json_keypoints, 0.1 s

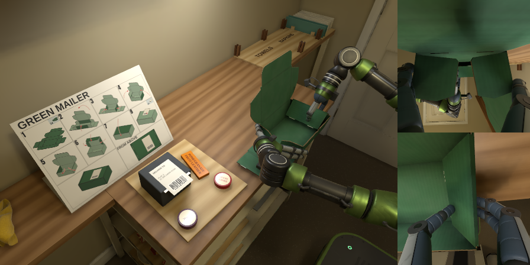R 538 -98 57, 10 3 -99, -1 -100 -3, 35, tips 0 -25 145, 12 27 147, -12 27 147. L 562 103 52, 4 -92 -39, 100 1 9, 126, tips 0 95 134, 12 -91 138, -12 -96 135. Base. Camera 317 808 720, 49 -54 -68, -74 -68 1
{"right": {"points": [525.9, -101.7, 176.6, 538.1, -70.5, 58.1, 537.7, -125.3, 56.3], "thumb": [0.0, -24.7, 144.8], "index": [11.5, 27.2, 146.8], "middle": [-11.5, 27.3, 146.7]}, "left": {"points": [556.3, 213.1, 99.3, 634.3, 103.5, 58.9, 488.8, 102.3, 45.3], "thumb": [0.0, 95.2, 133.5], "index": [11.5, -90.7, 137.7], "middle": [-11.5, -96.4, 134.6]}, "base": [0.0, 0.0, 0.000]}

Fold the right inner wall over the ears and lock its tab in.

{"right": {"points": [526.1, -102.1, 164.0, 538.9, -82.7, 44.8, 538.6, -120.0, 44.5], "thumb": [0.0, -23.3, 144.8], "index": [11.5, 16.8, 144.4], "middle": [-11.5, 17.2, 144.3]}, "left": {"points": [556.3, 210.1, 99.0, 633.4, 99.9, 58.4, 487.9, 100.0, 44.8], "thumb": [0.0, 90.0, 137.1], "index": [11.5, -91.3, 138.0], "middle": [-11.5, -93.0, 137.2]}}
